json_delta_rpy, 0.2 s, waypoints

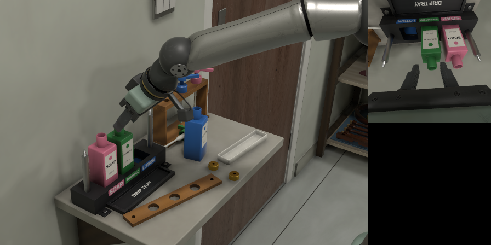R 614 169 166, 59 3 -81, -5 100 0, 42. Camera -46 937 742, 48 -72 -50, -83 -56 2

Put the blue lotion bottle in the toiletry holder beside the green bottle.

{"arm": {"position": {"x": -20.3, "y": -31.8, "z": 7.0}, "rotation": {"roll": 0.0, "pitch": 0.1, "yaw": 0.4}, "grip": 0.41}}
